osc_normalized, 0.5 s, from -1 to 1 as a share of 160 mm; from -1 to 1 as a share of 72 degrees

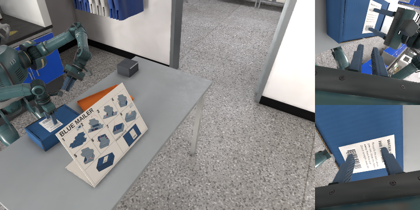R 502 -3 99, 0 0 -100, 100 -4 0, 56. L 466 144 197, -1 -77 -64, 0 -64 77, 18. Base. Camera 1485 -365 964, -46 60 -66, 79 61 0

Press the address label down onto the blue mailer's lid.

[-0.002, -0.073, -0.014, 0.000, 0.001, -0.001, 1.00, 0.000, 0.000, 0.000, 0.000, 0.000, 0.000, 0.67, 0.000, 0.000, 0.000]
